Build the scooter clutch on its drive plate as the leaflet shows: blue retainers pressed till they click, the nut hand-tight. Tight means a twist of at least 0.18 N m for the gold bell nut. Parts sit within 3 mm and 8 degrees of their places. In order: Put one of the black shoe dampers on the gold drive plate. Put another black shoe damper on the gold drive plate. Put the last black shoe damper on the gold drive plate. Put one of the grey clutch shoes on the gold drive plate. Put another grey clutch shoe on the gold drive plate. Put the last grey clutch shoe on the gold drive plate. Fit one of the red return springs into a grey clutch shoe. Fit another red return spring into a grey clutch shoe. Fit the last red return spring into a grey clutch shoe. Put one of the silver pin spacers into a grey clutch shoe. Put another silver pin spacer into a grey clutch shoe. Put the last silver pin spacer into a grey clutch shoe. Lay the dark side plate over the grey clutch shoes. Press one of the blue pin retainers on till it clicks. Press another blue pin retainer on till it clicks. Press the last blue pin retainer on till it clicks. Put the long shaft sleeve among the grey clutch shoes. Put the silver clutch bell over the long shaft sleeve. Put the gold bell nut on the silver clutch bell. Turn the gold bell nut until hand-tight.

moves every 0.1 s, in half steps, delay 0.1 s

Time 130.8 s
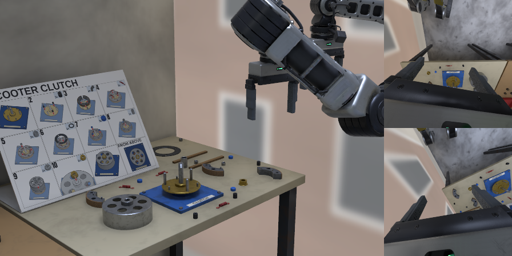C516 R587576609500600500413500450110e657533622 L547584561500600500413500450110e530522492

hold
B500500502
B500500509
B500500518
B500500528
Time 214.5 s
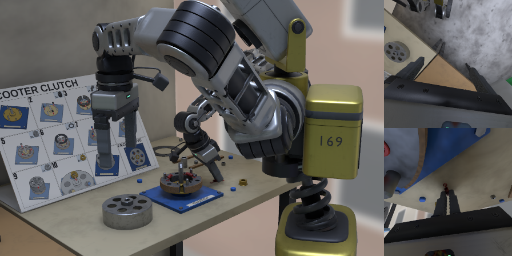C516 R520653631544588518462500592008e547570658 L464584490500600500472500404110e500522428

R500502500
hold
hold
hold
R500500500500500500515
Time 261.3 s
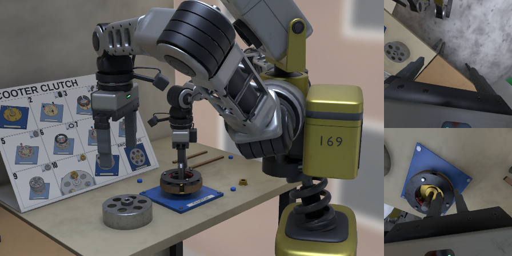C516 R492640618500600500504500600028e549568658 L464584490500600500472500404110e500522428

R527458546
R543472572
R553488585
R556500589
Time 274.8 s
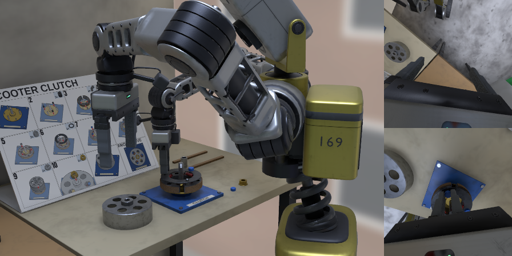C516 R480637609501600500514500599015e533567654 L464584490500600500472500404110e500522428

R500510500
R500512500
R500514500
R500518500
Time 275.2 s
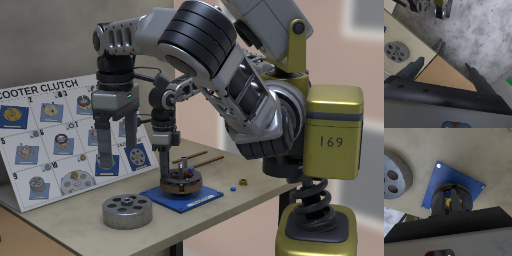C516 R480638608500600500514500599015e533567654 L464584490500600500472500404110e500522428

R500520500
R502516500
R502504500
R502494500
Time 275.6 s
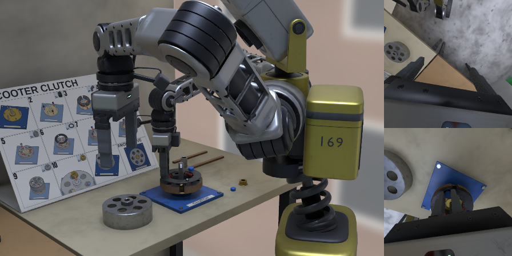C516 R479639608500600500514500599015e533567654 L464584490500600500472500404110e500522428

R502492500
hold
hold
hold
R502492500500500500510
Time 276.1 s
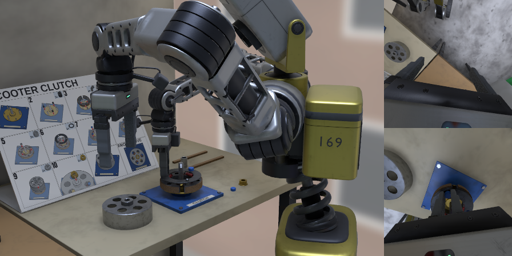C516 R479639608501600500514500599015e533567654 L464584490500600500472500404110e500522428

R502492500500500500506
hold
hold
hold
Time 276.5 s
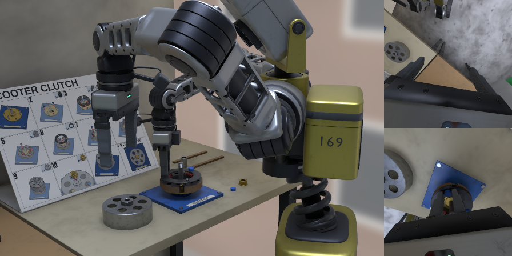C516 R480638608501600500514500599021e533567654 L464584490500600500472500404110e500522428

hold
hold
hold
R502476500500500498500
R510450500499502496500
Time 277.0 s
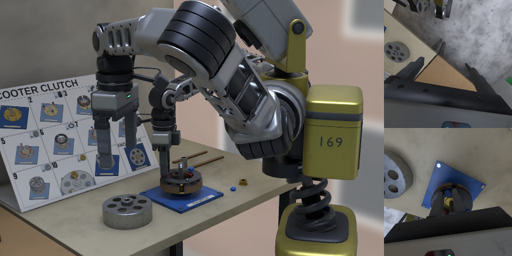C516 R480637608501600500514500599021e533567654 L464584490500600500472500404110e500522428

R539440506498504490500
R573444511497506480504e543480514
R597466515496506474500e553486514
R610490516495508470505
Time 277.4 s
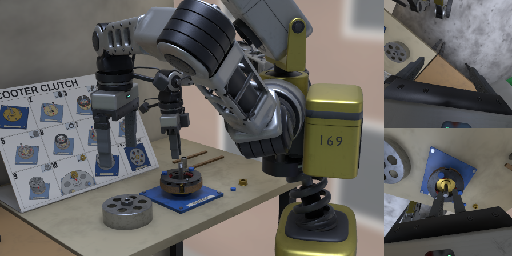C516 R491625610511599498518500598025e539563656 L464584490500600500472500404110e500521428

R614510515493510469500
R612522515493510469500
R608534516493508471500
R599546513494506473503
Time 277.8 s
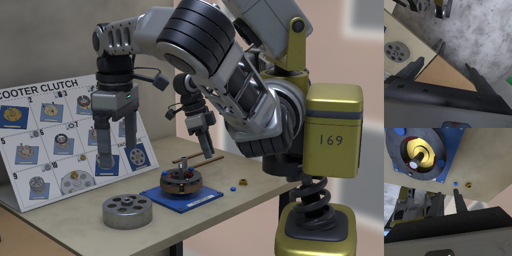C516 R515628613532594492525500597027e554565659 L464584490500600500472500404110e500521428

R578562510495506479500
R554572508498504484500
R529564504499502492500
R508544501
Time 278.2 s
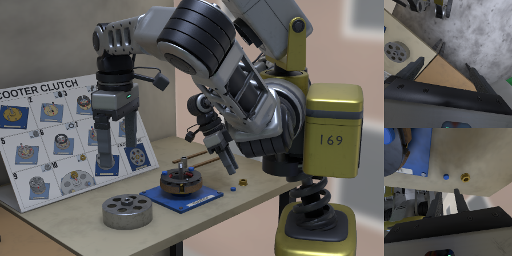C516 R531643615545588487528500596030e563570659 L464584490500600500472500404110e500521428

R500522500
hold
hold
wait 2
R496518503
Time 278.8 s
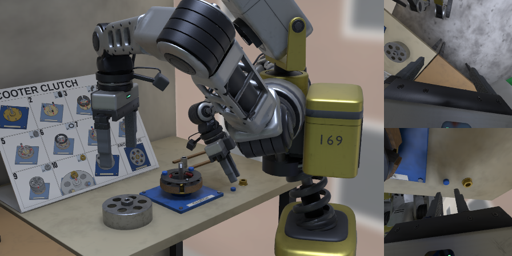C516 R531646615545588487528500596030e563571659 L464584490500600500472500404110e500521428

R494534503
R496536501
R500526500
R500514500
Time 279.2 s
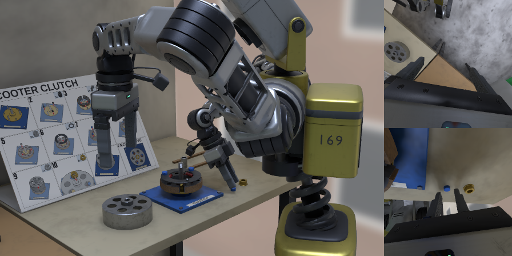C516 R530652616545588487528500596030e560572659 L464584490500600500472500404110e500521428

R500504500
hold
R500500500500500500470
hold
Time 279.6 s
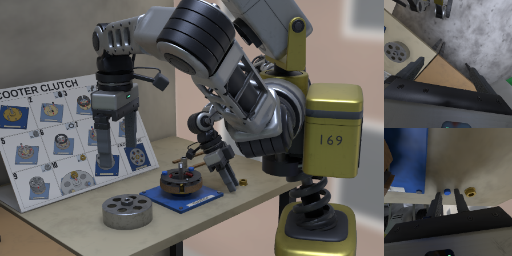C516 R530653616545588487528500596030e559573659 L464584490500600500472500404110e500521428

hold
hold
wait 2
R498476498
R491452495
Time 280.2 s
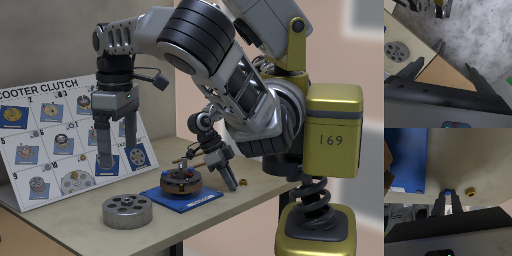C516 R530653616545588487528500596015e560573659 L464584490500600500472500404110e500521428

R473438484500502500500e482482501
R451432471500504498500
R433438462500506498500
R426450455500508498500
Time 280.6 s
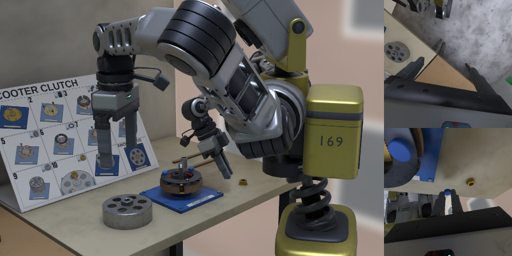C516 R524641612545588486530500595015e556570659 L464584490500600500472500404110e500522428

R422458451500510500500
R417466450498510500500
R419480450498508500500
R428496454500508500500e424490467
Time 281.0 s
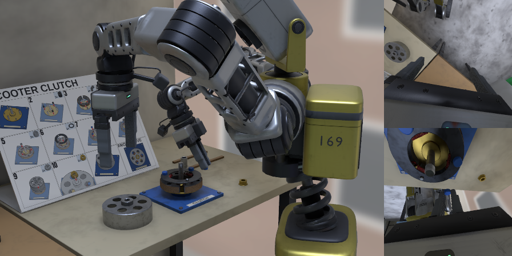C516 R505630600544588483537500593015e533566654 L464584490500600500472500404110e500522428

R455514472
R482526491
R498520498
R500508502
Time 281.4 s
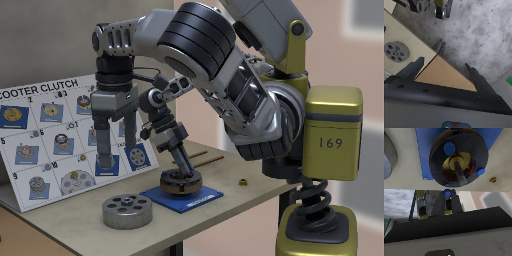C516 R496633595544588482539500592015e526566650 L464584490500600500472500404110e500522428

hold
hold
hold
R500504500
R500508500500502502500
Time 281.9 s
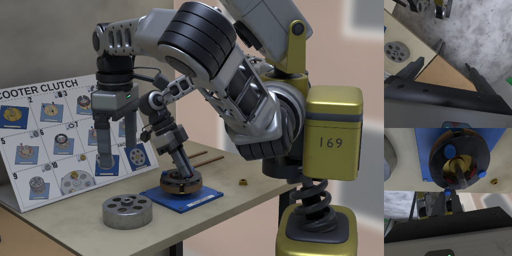C516 R496634595544588482539500592015e526567650 L464584490500600500472500404110e500522428

R500510500
R502510502
R500508502
R500508500
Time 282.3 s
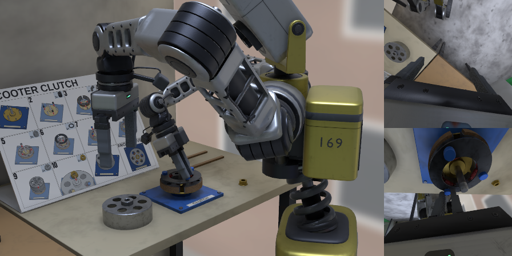C516 R497636596543588481540500592015e526568651 L464584490500600500472500404110e500522428

R500510498
R502512500500500502500
R502514500
R502518500
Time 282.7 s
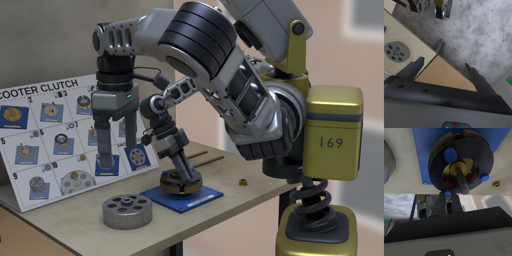C516 R497637595542589481540500592015e526568651 L464584490500600500472500404110e500522428

hold
hold
R502504500
R500494502500500498500
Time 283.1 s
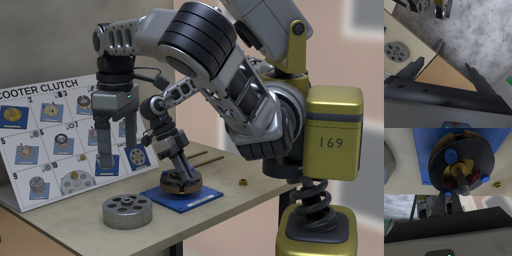C516 R497638595542589481540500592015e526568650 L464584490500600500472500404110e500522428

hold
hold
hold
R500492500
hold
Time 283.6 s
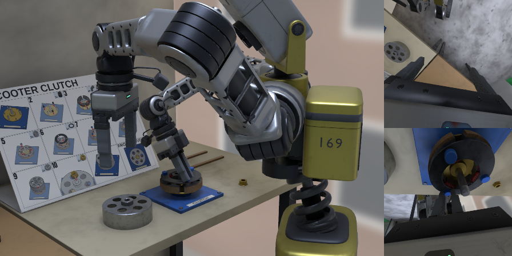C516 R497638595543588481540500592015e526569650 L464584490500600500472500404110e500522428

hold
R500492502500500500510
R500492502500500500505
hold
hold
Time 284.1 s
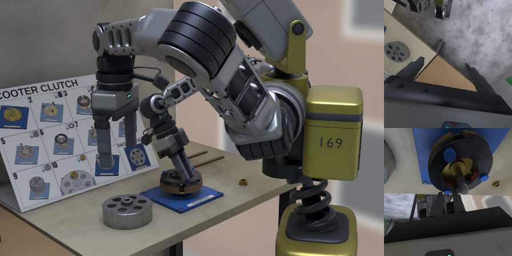C516 R497637596542589481540500592020e526568651 L464584490500600500472500404110e500522428

hold
hold
R500478500
R499454504
R498434525501498504500
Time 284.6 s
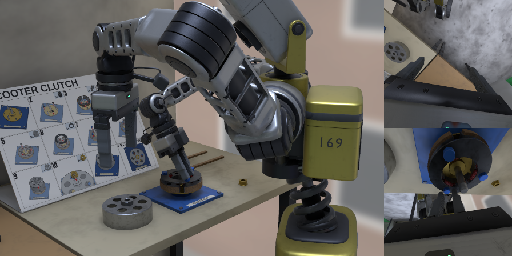C516 R496633596543588481540500592020e527566651 L464584490500600500472500404110e500522428

R499428547503498508504
R499446573506498513500
R496474592507496517503
R495498602509494517500e564496521
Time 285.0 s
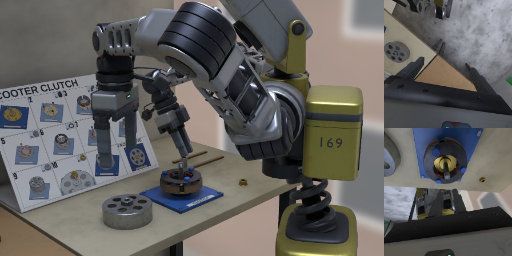C516 R496621606537591484539500592024e535562654 L464584490500600500472500404110e500522428

R496514604509494517500
R495524602507494519500
R495530602507494519505
R495530602509496519500
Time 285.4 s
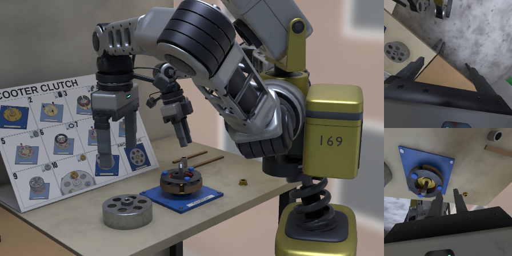C516 R495624631523597491534501594032e552564659 L464584490500600500472500404110e500522428

R495530600509496519500
R495532598507494519500
R494536596507494519504
R495544588507496517500
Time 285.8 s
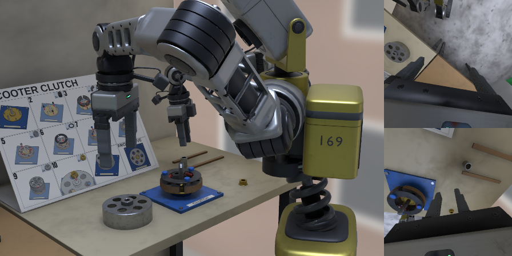C516 R494631653509600497531500595036e561567659 L464584490500600500472500404110e500522428

R497548573506496513500
R497544545503498510500
R499536518
R499520504
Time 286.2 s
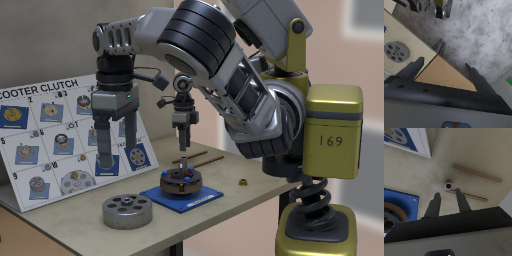C516 R494641666500600500529500596036e563569659 L464584490500600500472500404110e500522428

hold
hold
hold
hold
R496512499500498500500
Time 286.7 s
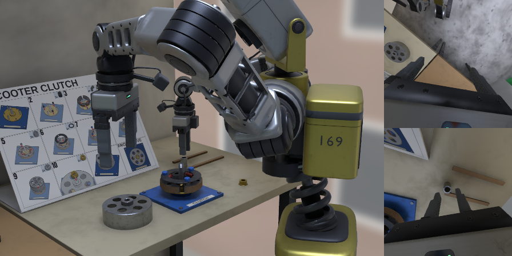C516 R494642667500600500529500596036e563569659 L464584490500600500472500404110e500522428

R494522499
R496528499
R500528500
R500522500
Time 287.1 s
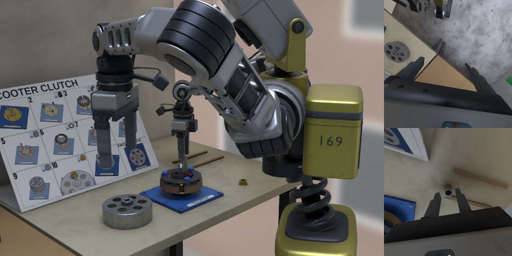C516 R493647666500600500528500596036e561570659 L464584490500600500472500404110e500522428

R500514500
R500508500
hold
hold
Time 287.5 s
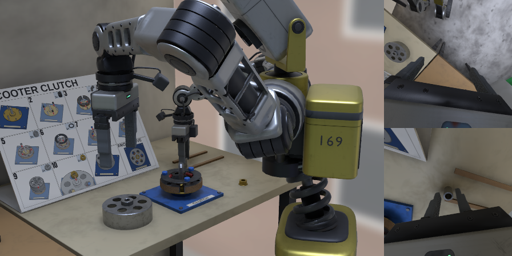C516 R493650666500600500528500596036e560571659 L464584490500600500472500404110e500522428

R500500500500500502464
Re498494502
R500500500500500500500
hold
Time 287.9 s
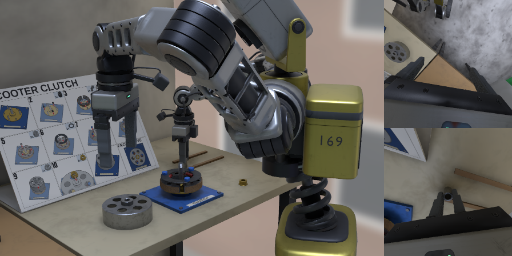C516 R493650666500600500528500596021e560570659 L464584490500600500472500404110e500522428

hold
hold
R501478494
R500458484
R498446460
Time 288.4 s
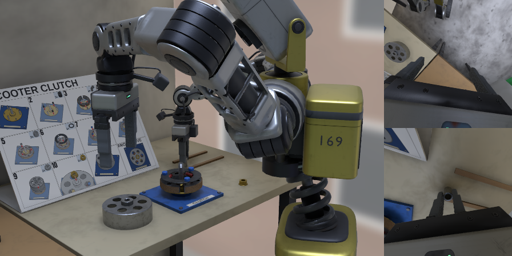C516 R493647666500600500528500596021e562569659 L464584490500600500472500404110e500522428

R498444436
R498446421
R499450415
R499454411
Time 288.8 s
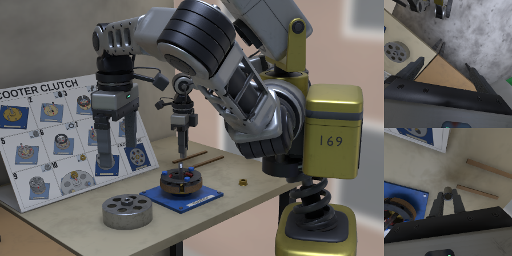C516 R492635651499600501528500596021e563568659 L464584490500600500472500404110e500522428

R496456410
R498460409
R498460409e461480496
R498462409e455476495
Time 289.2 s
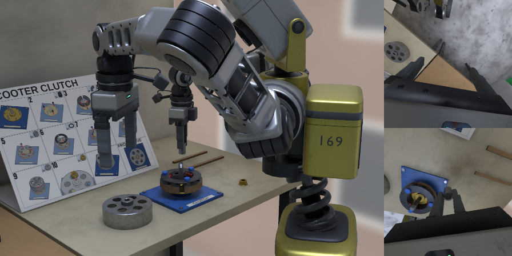C516 R492625631500600500528500596021e557565659 L464584490500600500472500404110e500522428

R498466409e450478493
R499478411
R498490419
R498510450
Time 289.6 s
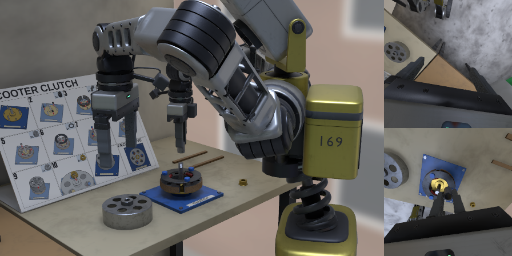C516 R491619614500600501528500596021e548561658 L464584490500600500472500404110e500522428

R499524480
R499518496
hold
R500500500
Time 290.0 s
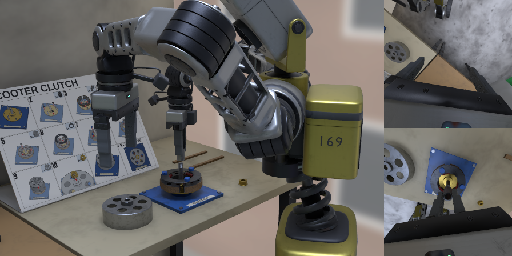C516 R491622607500600500528500596021e543562657 L464584490500600500472500404110e500522428

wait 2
R500504500
R500508500
R500510500
R500510500
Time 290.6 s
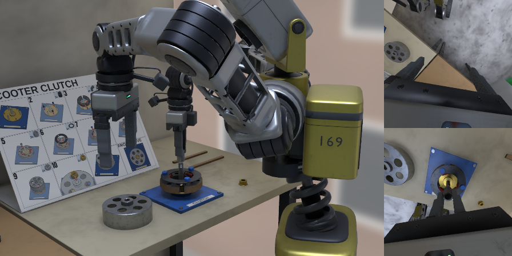C516 R491624607500600500528500596021e543562657 L464584490500600500472500404110e500522428

R500510500
R500512500
R500518500
R500524500
